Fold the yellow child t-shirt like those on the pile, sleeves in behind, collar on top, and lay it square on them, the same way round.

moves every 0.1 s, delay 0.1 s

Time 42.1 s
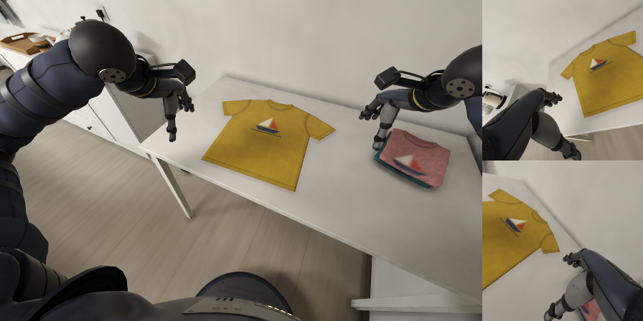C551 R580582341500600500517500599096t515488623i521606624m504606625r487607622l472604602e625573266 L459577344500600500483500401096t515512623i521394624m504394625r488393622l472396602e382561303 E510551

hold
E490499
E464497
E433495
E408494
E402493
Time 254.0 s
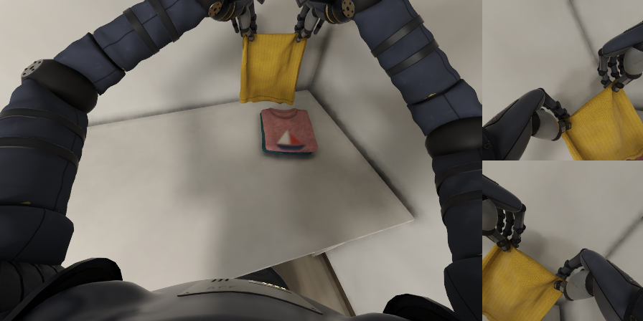C555 R540557403486588545493454588002t517538625i523555626m509556627r488547622l472549609e594563304 L505557405530587539476546415001t517463625i522447626m507447627r488453622l472451609e420551324 E506554

R521501524506499500500 L519501519506498499500
R519502522506499500500 L518502518506498499500
R516502521506499500500 L516502517506498499500
R515502519506499500500 L515502516506498499500
R513502517506499501500 L513503515506498499500
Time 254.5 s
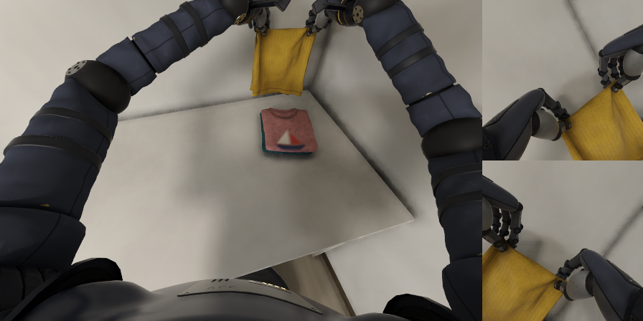C555 R551558416485583554491444582002t518538624i523555626m509556628r488547622l472549609e594565304 L516558417530582549480555419001t517463625i522447627m507447627r488453622l472451609e434552326 E506554

R511503514506499501500 L511503512506498499500
R509503512506500500500 L508502510505498499500
R506502509505500500500 L506502509505498499500
R504503508504500500500 L505504507504499500500
R504505507503500500500 L504506506503500500500e506500500
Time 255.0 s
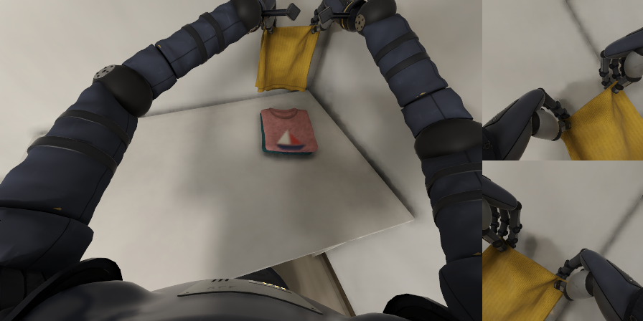C555 R556559424483577562490436576002t518539624i523555627m509556628r488547622l472549609e592566305 L521559424529577557484563424001t517462625i522446627m507446627r488453622l472451609e443555326 E506554

R504507506502500500500 L503506506e505501499
R503507505502500500500 L503506505502500500500e507505500
R502507504502500500500 L503508504502500500500e506506500
R502507503502500500500 L502507503502500500500e504505500
R501507502502500500500 L501507502502500500500e502504500
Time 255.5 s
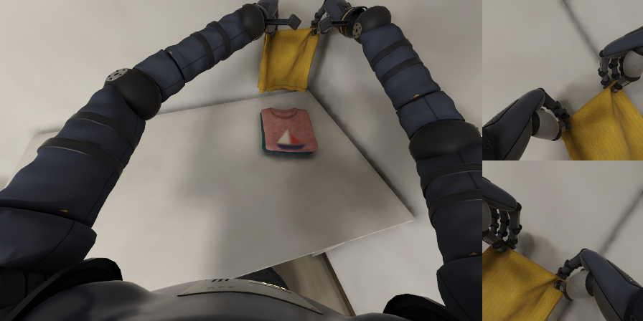C555 R558563428483574565490433573002t518539624i523555627m509556628r488547622l472549609e590568305 L523563427529574560484566427001t517462625i522446627m507446627r488453622l472451609e446556326 E506554

R501507502 L501506502502500500500
R500506502501500500500 L500506502
R500505501501500500500 L500505501501500500500
hold
L500500500
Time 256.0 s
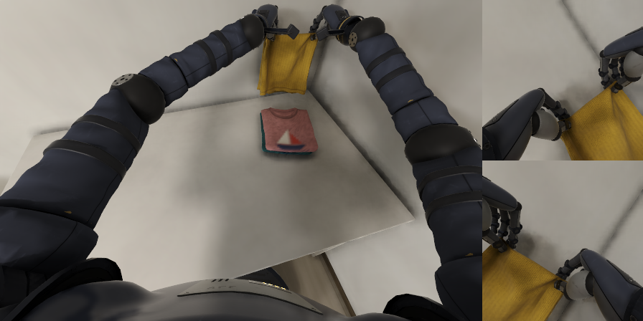C555 R559566429483572567490431572002t518539624i523555627m509556628r488547622l472549609e590570305 L524566428529573562484568428001t517462625i522446627m507446627r488453622l472451609e447559326 E506554

hold
hold
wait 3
R500504499 L499503499
R499508499 L499507499
R499510499 L499510499
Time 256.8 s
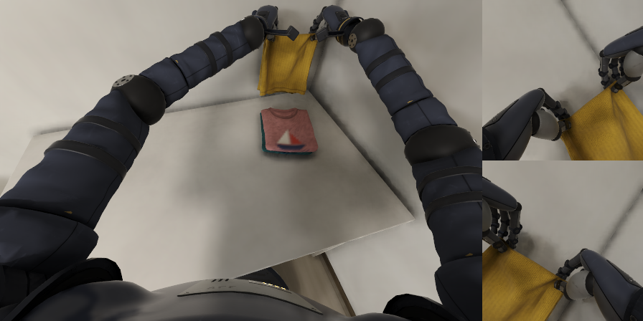C555 R559567429483572567490431572002t518539624i523555627m509556628r488547622l472549609e590571305 L524567428529573563483568429001t517462624i522446627m507446627r488453622l472451609e447559326 E506554

R500510499 L500511498
R500511497 L500511497
R500511496 L500509496501500499500
R500510496501499500500 L500510496
R500510495 L499510496
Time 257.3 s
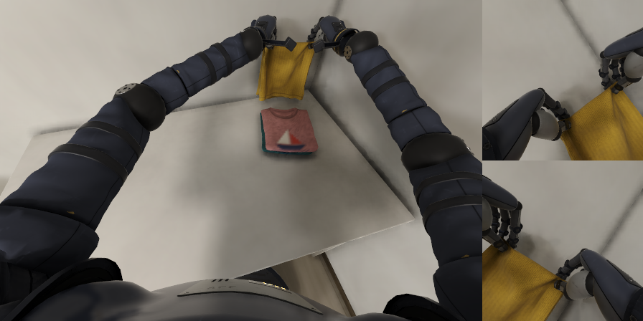C555 R559573428483572567490431572002t518539624i523555627m509556628r488547622l472549609e591575304 L524573427529572563484568429001t517462624i522446627m507446627r488453622l472451609e446564326 E506554

R500509495 L499508495
R500507494 L499508494
R500507492 L500507492
R500507490e508507493 L500507490
R500507488 L500506488
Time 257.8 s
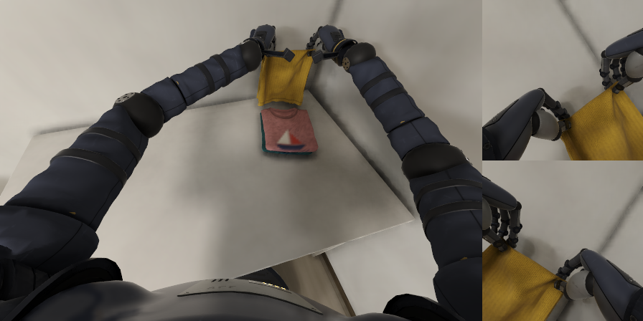C555 R559578425483572568490430571002t518539624i523555627m509556628r488547622l472549609e593579301 L523578424529572563484569429001t517462624i522446627m507446627r488453622l472451609e443568325 E506554

R500505487 L500506487
R500505486 L500505486
R500504486 L500504486e491503499
R500503486 L500503486
R500502486 L501502486
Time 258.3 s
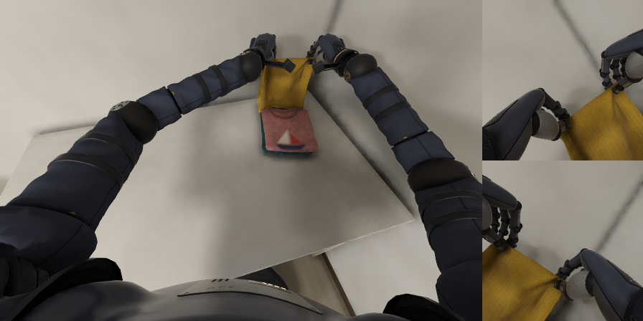C555 R559582418483572568490430571002t518539624i523555627m509556628r488547622l472549609e598585296 L523581417529572563484569429001t517462624i522446627m507446627r488453622l472451609e438572324 E506554

R500502486 L500502486
R500502486 L500502486
R500502486 L500502486
R500501486 L500502487
R500501487 L500502487
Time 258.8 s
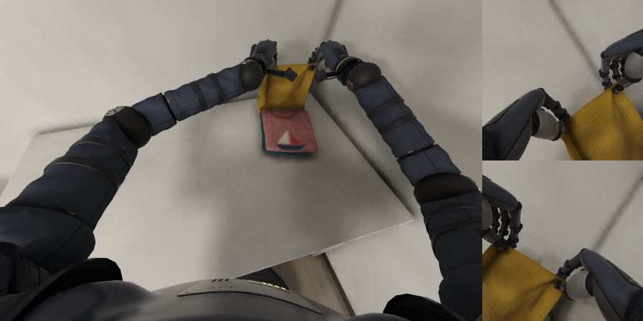C555 R559583411483572568490431571002t518539624i523555627m509556628r488547622l472549609e602589290 L524583410529572563484569429001t517462624i522446627m507446627r488453622l472451609e434575323 E506554

R500501487 L500502487
R500501487 L500501487e495500500
R501500488 L501500487
R500501488 L500500488
R500501488 L500500489
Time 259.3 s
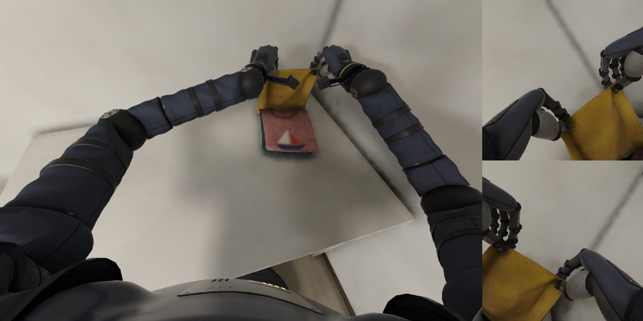C555 R559583403483572568490430571002t518539624i523555627m509556628r488547622l472549609e605592285 L524583402529572563484569429001t517462624i522446627m507446627r488453622l472451609e432576323 E506554

R500500490 L500500490
R500500491 L500500491
L500500494
R500500498
hold
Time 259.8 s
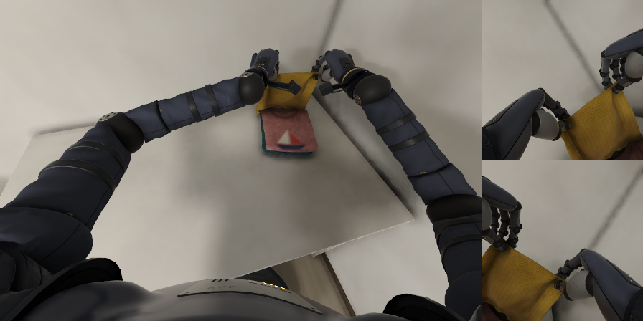C555 R559584398483572568490430571002t518539624i523555627m509556628r488547622l472549609e607594282 L524583397529572563484569429001t517462624i522446627m507446627r488453622l472451609e430577322 E506554

hold
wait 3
R500500496 L501501496
R501501492 L501502492
R502502489 L501502489
R502502488 L502502489
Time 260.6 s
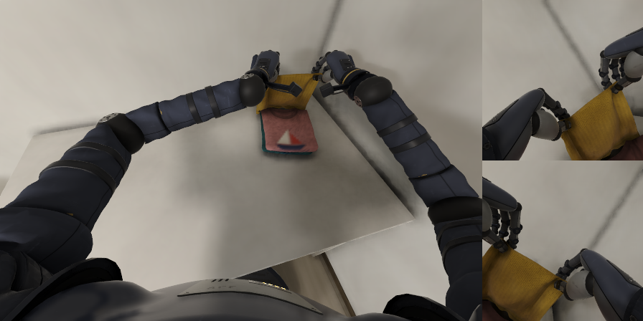C555 R559584396482572567490431571002t518539624i523555627m509556628r488547622l472549609e608594280 L524584395529572563484569429001t517462624i522446627m507446627r488453622l472451609e430578322 E506554

R501503488 L502503488
R501504488 L502505488e499501499
R502506487 L501506487
R502505487500501500500 L501505487500500501500
R502506486 L502506486499500501500
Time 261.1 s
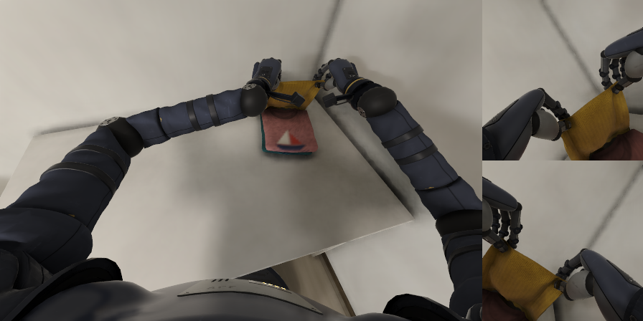C555 R560587389483572567490431571002t518539624i523555627m509556628r488547622l472549609e611597275 L525587389529572563484569429001t517462624i522446627m507446627r488453622l472451609e429580321 E506554

R502507486e508501488 L502506486
R501507487e507501488 L501507486
R500507486 L501508487
R500508486 L501509487
R501510487 L501510486
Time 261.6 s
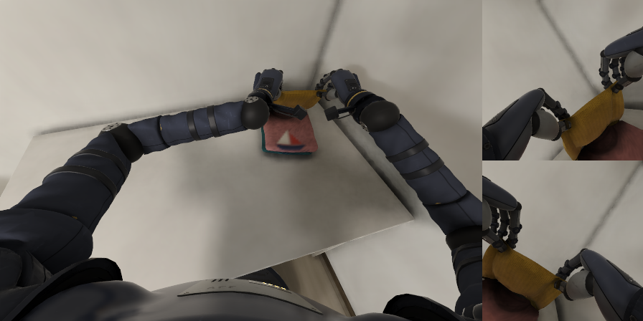C555 R561591382483572568491431571002t518539624i523555627m509556628r488547622l472549609e614599268 L526591382529573563484568429001t517462624i522446627m507446627r488453622l472451609e428584320 E506554

R501511487 L501511486
R500512486 L500512486e499507497
R500512487 L500512487e498506497
R500513487 L500512488e499507497
R500512488 L500512488
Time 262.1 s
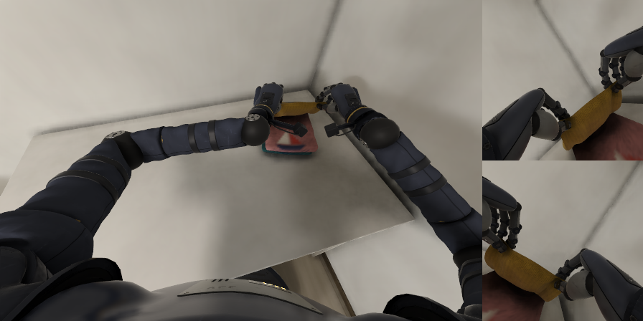C555 R561597375483572568491431571002t518539624i523555627m509556628r488547622l472549609e615602260 L526597374529573563484568429001t517462624i522446627m507446627r488453622l472451609e428588318 E506554

R500512489 L500512488
R499511489499500500500 L500511489
R499511489 L499511489
R500510490 L499511489
R500511490 L500511490499500500500
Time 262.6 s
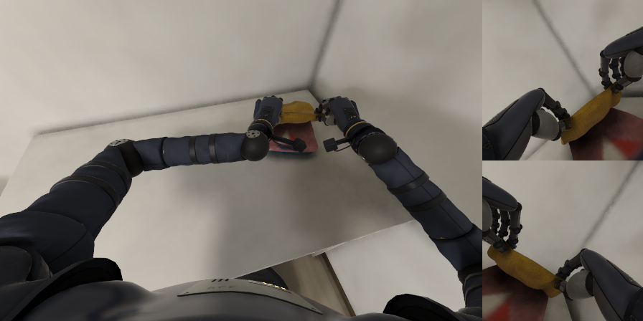C555 R561603368483572567491431572002t518539624i523555627m509556628r488547622l472549609e616605253 L526603368529573563484568429001t517462624i522446627m507446627r488453622l472451609e427593315 E506554

R499510491499500500500 L500510491
R499509492 L499509492
R499509492 L499509493e499503498
R499509493 L499509493e499502498
R499508494 L499507493499500500500
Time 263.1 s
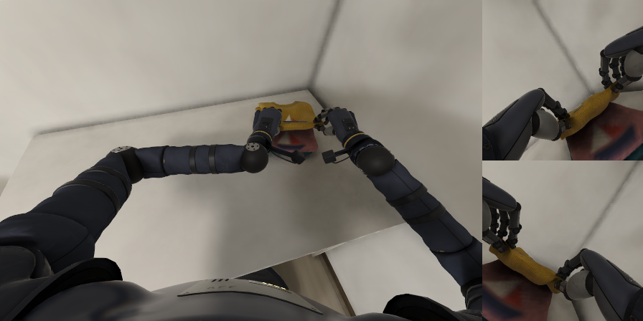C555 R561609363483573566491432573002t518539624i523555627m509556628r488547622l472549609e615607248 L526609363529573562484567428001t517462624i522446627m507446627r488453622l472451609e427596313 E506554

R499507494 L499506494
L500504497
hold
hold
R500500500
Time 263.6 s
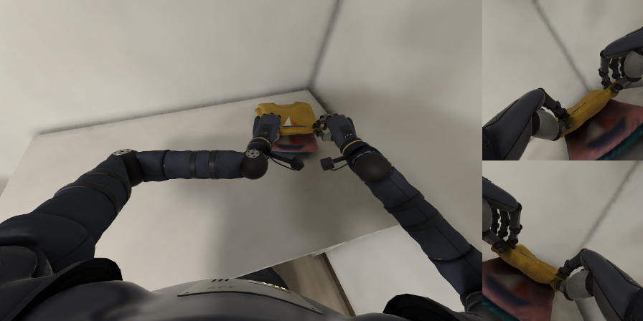C555 R561612361483573566491432573002t518539624i523555627m509556628r488547622l472549609e614609245 L526612361529574561484567427001t517462624i522446627m507446627r488453622l472451609e427598312 E506554

hold
R500502498 L499501498
R500503496499500500500 L499503497
R499504495 L499505495
R499506495 L499506495
R500506495 L499506495
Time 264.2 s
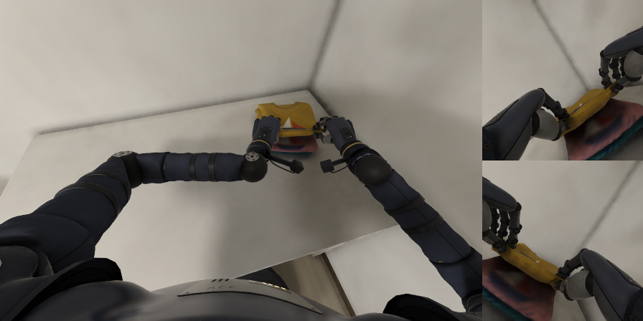C555 R561613359483574566491433573002t518539624i523555627m509556628r488547622l472549609e614609244 L526613359529574561484567427001t517462624i522446627m507446627r488453622l472451609e426599312 E506554

R500506495 L499506494
R499507494 L499507494
R499507494 L499507494
R500507495499499500500 L499507495
R500507495 L499507495499500500500
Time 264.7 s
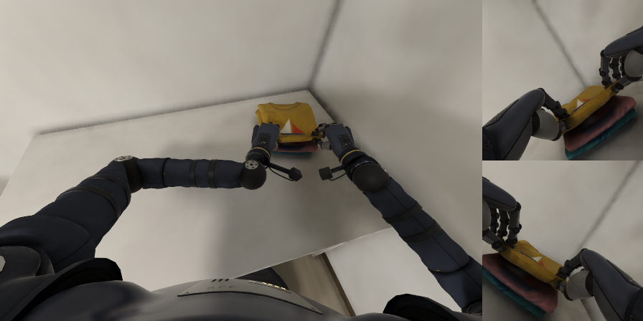C555 R560617357483574565491433573002t518539624i523555627m509556628r488547622l472549609e613611240 L525617356529574561484567427001t517462624i522446627m507446627r487453622l472451609e426601310 E506554

R499507495 L500506495
R499506496 L500506496e499501500
R499505496 L499506496e499500500
R500505497 L499505497
R500505497499500500500 L500504497
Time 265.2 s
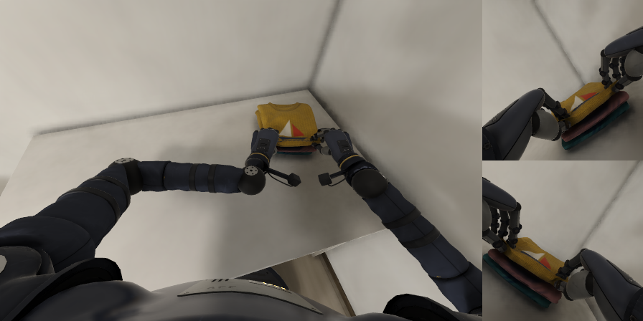C555 R560620354482574565490433574002t518539624i523555627m509556628r488547622l472549609e613611237 L525620354529574561484566427001t517462624i522446627m507446627r487453622l472451609e426602309 E506554

R500504498 L500504498
hold
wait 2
R500501499
hold
R499500501t502536481i497478490m496485492r500502500l500503501 Lt503463480i497523489m498513492r500498500l500497500
